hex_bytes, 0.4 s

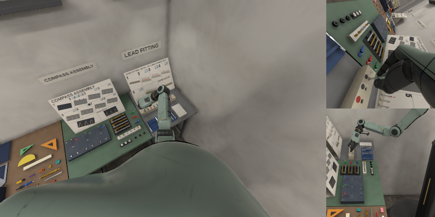R -160 806 553, -27 90 33, -89 -10 -44, 1, tips 19 42 148, 21 70 150, 8 53 90, -13 48 80. Base. Head 14 56. Camera 1689, 0 83 56, 100 0 0

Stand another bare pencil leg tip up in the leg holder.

7DE80A7FA871BA983AFEA800800800800800800800800800800800800800800800800800
